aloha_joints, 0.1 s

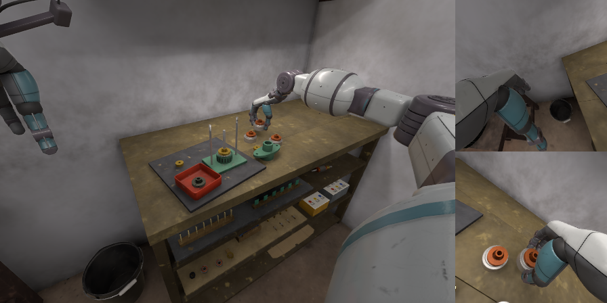R joints -5 86 44 76 87 -54 -1, 650 -864 56, 2 0 -100, 96 -28 2, 50, tips 22 21 153, 35 92 154, 9 90 154. L joints 141 20 -80 103 70 -96 81, 722 -110 282, 0 0 -100, -100 0 0, 119, tips 22 14 152, 30 -130 154, 6 -130 154. Torso joints 278. Camera 234 -71 448, 52 -67 -53, -79 -61 0
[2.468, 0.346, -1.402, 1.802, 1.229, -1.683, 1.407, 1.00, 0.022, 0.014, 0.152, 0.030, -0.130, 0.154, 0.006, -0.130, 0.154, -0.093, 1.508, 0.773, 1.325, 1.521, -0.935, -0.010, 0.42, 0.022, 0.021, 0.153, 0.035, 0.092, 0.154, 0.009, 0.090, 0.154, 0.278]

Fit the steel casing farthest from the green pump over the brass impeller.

[2.468, 0.347, -1.401, 1.803, 1.229, -1.683, 1.407, 1.00, 0.022, 0.014, 0.152, 0.030, -0.130, 0.154, 0.006, -0.130, 0.154, -0.037, 1.502, 0.831, 1.364, 1.470, -1.049, 0.024, 0.30, 0.025, 0.058, 0.143, 0.032, 0.071, 0.149, 0.008, 0.071, 0.148, 0.278]
